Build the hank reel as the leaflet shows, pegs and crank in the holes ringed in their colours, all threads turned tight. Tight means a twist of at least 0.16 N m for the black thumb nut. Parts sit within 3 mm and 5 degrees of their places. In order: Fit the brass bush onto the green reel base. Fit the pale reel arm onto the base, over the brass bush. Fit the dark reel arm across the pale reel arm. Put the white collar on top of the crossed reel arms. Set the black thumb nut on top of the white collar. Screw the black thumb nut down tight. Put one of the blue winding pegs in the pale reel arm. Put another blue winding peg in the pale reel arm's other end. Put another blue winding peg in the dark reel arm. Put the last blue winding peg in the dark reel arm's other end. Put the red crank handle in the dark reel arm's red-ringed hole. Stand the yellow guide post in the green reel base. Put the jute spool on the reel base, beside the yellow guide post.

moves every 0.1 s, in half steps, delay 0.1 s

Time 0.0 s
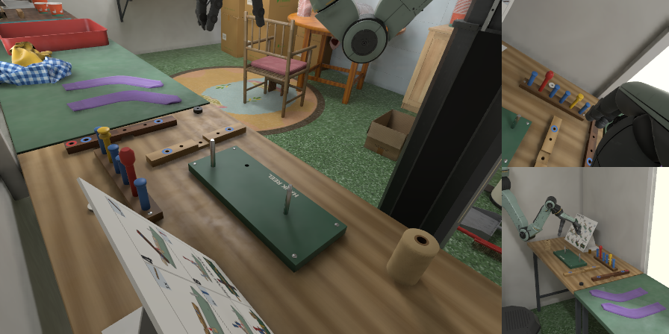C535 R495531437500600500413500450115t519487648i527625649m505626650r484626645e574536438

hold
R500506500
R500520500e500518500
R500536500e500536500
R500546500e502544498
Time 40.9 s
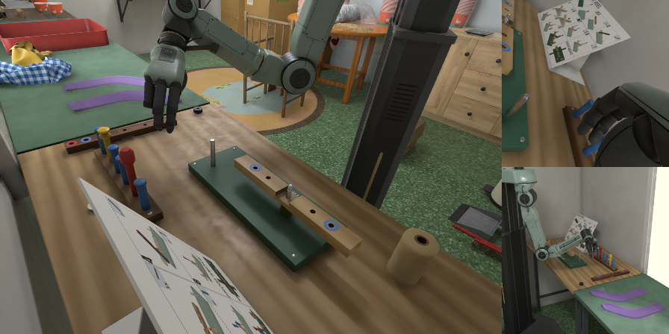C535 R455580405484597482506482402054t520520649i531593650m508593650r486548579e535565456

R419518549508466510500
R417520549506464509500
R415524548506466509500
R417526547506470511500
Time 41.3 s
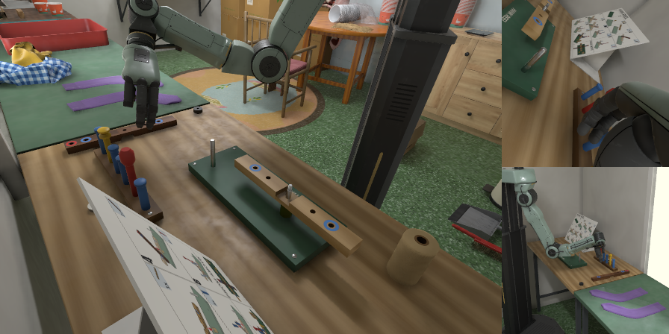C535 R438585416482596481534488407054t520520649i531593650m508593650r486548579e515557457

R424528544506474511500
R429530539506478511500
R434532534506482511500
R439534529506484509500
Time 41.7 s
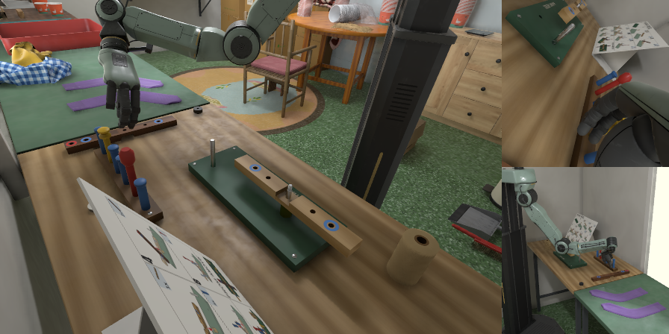C535 R420591426479596480553494416054t520520649i531593650m508593650r486548579e497546460

R455528520505490507500
R478514508503496505500
R496504501
hold
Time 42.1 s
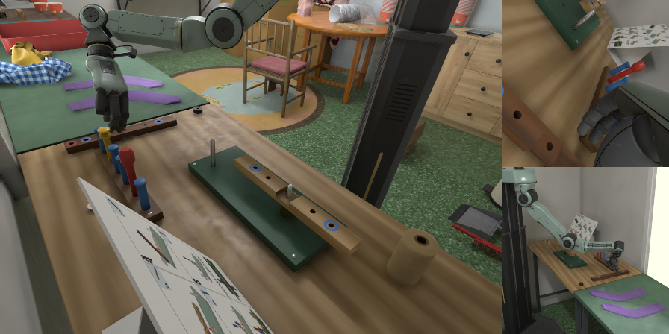C535 R410597430476595481560499420054t520520649i531593650m508593650r486548579e487538461

hold
R495520497
R489540492
R489544492
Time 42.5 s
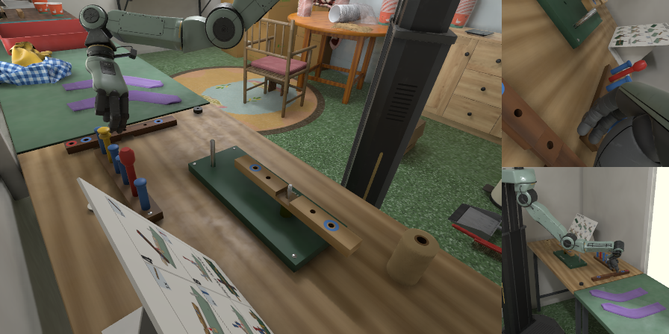C535 R410598430475595481560500420054t520520649i531593650m508593650r486548579e487537461

R491536492
R495522495
R498506500
hold
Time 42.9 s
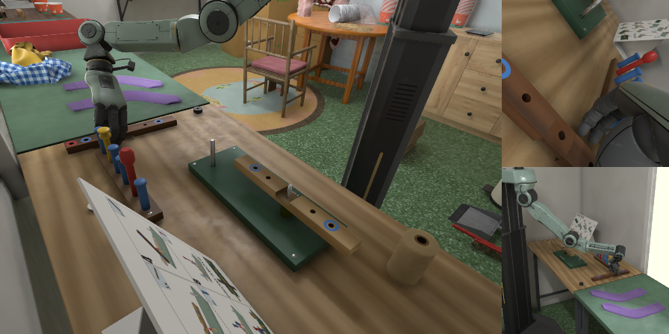C535 R408606428476595481560499420054t520520649i531592650m508593650r486548579e484534460

hold
Rt500503500i500499500m500498500
Rt500506500i500495500m500495500
Rm500495500
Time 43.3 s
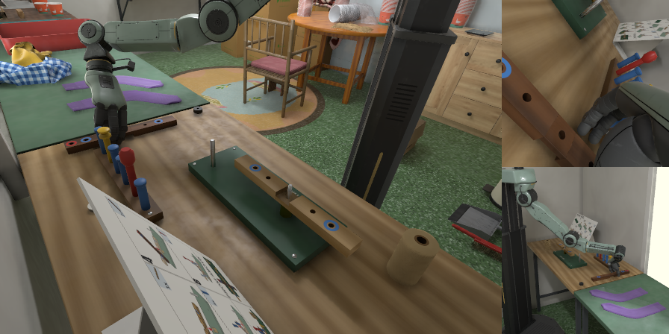C535 R408606429476595481560499420053t520520649i531593650m508592650r486548579e483534460

Rt500504500m500495500
Rt500504500i500495500m500495500
Rt500498500m500495500
Ri500495500m500495500
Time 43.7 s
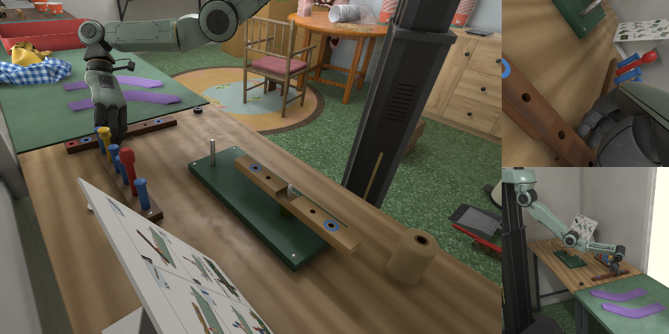C535 R408605428476595481560499420043t520526649i531591650m508586650r486548579e483534460

Ri500495500m500495500
Ri500494500m500495500
Rm500495500
Ri500494500m500494500
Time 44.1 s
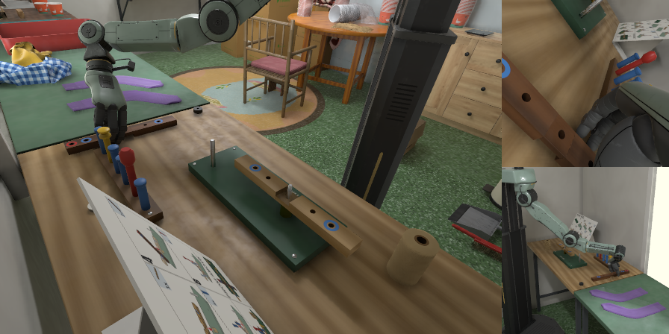C535 R408605428476595481560499420041t520523649i531588650m508579650r486548579e483534460

Ri500494500m500500499
Ri500493499
Ri500492499
Ri500493499m500501500
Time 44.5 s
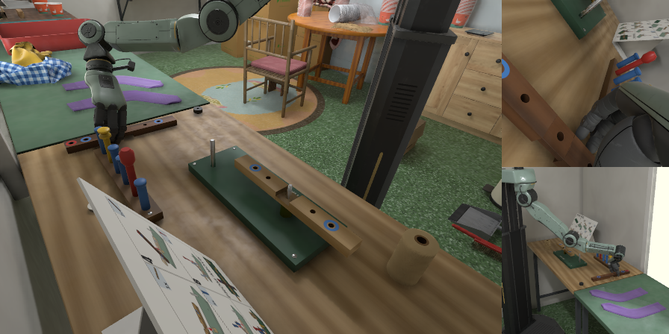C535 R408605428476595481560499420039t520523649i531585651m508578649r486548579e483534460

hold
Ri500495500
hold
Ri500495500
Ri500494500
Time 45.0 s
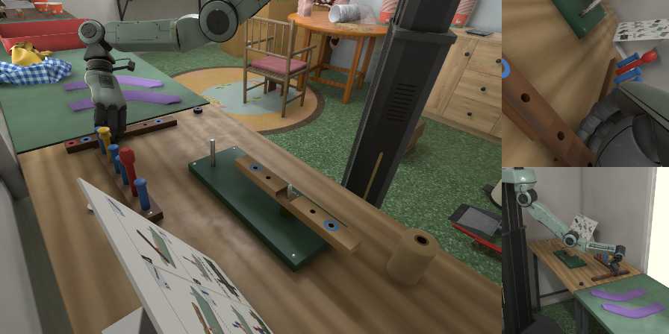C535 R408605428476595481560499420036t520523649i531579650m508578649r486548579e484534460

Ri500494499
Ri500493499
Rt500510499i499494498m500497499
Rt502528494i498487496m499489496r500501497
Rt504543486i497479492m499482492r500500496
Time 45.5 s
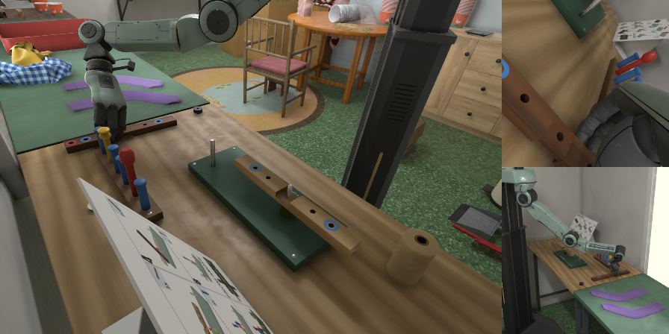C535 R408605428476595481560499420033t520525649i531576650m508577649r486548579e484534460

Rt505546483i497476491m499481492
R498500502t505546483i496474490m499480491r500500497
R495478497t505545483r500500497
R493448486r500500497
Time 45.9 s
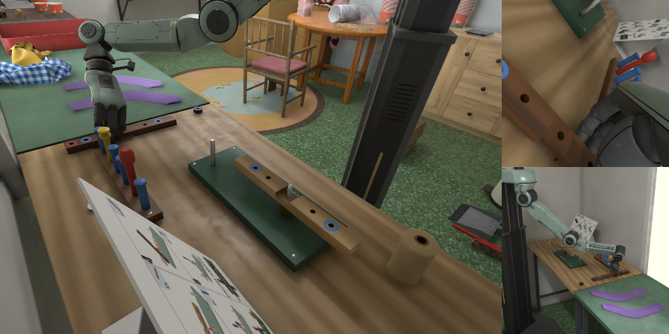C535 R408605428476595481560499420029t519527648i531576650m509576649r487548575e484534460

R498420469502500500500t505540486i498477491m498483493r500501497
R511410453502500500500t504533490i499480493m499486495r500501497
R528416440t504537487i498478492m499484493r500501497
R544432435t505542485i497476491m499482492r500501497
